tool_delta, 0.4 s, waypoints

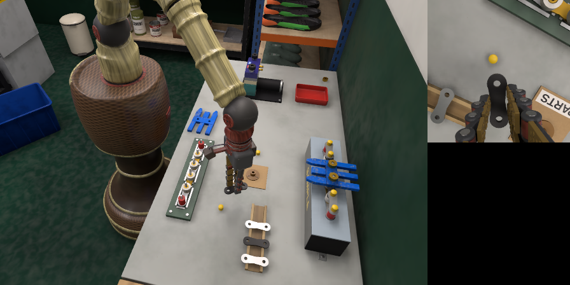R 64 725 529, 1 100 -1, -31 1 95, 21. Base. Camera 1623, 0 72 70, 100 0 0

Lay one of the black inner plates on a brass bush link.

R554554490499501448479 B500500500
